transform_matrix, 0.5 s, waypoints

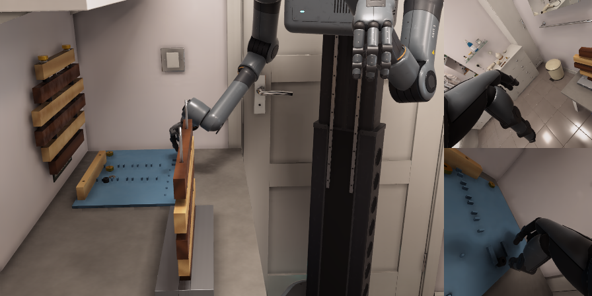R 139 -510 55, -25 -7 -96, -38 -91 17, 17, tips 17 24 123, 26 69 124, 6 44 75, -13 40 66. L 509 216 464, 0 0 -100, -94 -33 0, 96, tips 17 13 122, 29 -106 123, 6 -107 125, -18 -107 121. Camera 1424 490 627, -79 -51 -33, -54 84 -2
right matrix: 0.889 -0.380 -0.255 0.139 -0.409 -0.910 -0.071 -0.510 -0.204 0.168 -0.964 0.055; gripper: 0.017; thumb: 0.017 0.024 0.123; index: 0.026 0.069 0.124; middle: 0.006 0.044 0.075; ring: -0.013 0.040 0.066
left matrix: 0.330 -0.944 -0.001 0.509 -0.944 -0.330 0.003 0.216 -0.003 0.000 -1.000 0.464; gripper: 0.096; thumb: 0.017 0.013 0.122; index: 0.029 -0.106 0.123; middle: 0.006 -0.107 0.125; ring: -0.018 -0.107 0.121

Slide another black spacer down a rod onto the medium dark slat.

right matrix: 0.906 -0.078 -0.415 0.152 -0.121 -0.990 -0.077 -0.494 -0.405 0.120 -0.906 0.055; thumb: 0.017 0.023 0.123; index: 0.025 0.070 0.124
left matrix: 0.331 -0.944 -0.001 0.509 -0.944 -0.331 0.003 0.216 -0.003 0.000 -1.000 0.464
